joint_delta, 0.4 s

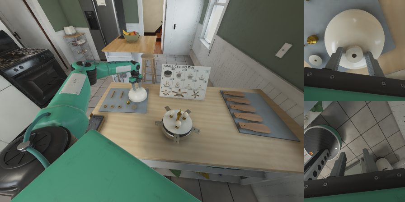R joints 91 122 -79 130 -83 100 10, 241 -563 301, 0 0 -100, -2 -100 0, 38. L joints 87 50 -106 56 99 -73 -99, 697 529 107, -1 0 -100, 97 -24 -1, 54. Torso joints 744. Base. Head 30 45. Camera 124 40 678, 61 35 -71, 50 -87 0

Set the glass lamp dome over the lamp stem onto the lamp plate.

L501502499506496504505454 B500500500
